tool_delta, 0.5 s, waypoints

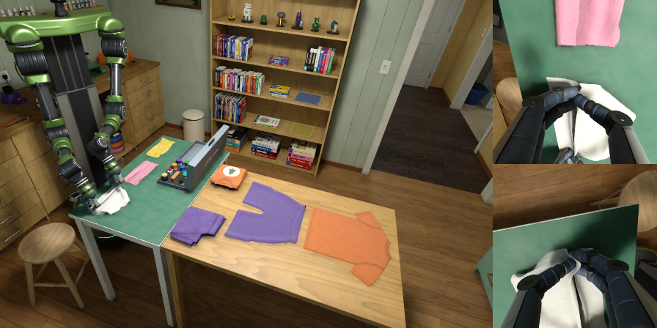R -706 1079 1055, -1 100 0, -91 -1 41, 0, tips 0 -6 142, 12 6 144, -12 5 144. L -640 1054 1216, -1 100 1, 91 1 -42, 0, tips 0 6 141, 12 -4 144, -12 -4 144. Base. Camera 1895, 3 58 81, 100 -6 0

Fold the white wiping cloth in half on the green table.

R500501486500500500501t500517491i500486493m500485493 L500499496t500485491i500513494m500514493 B500500500
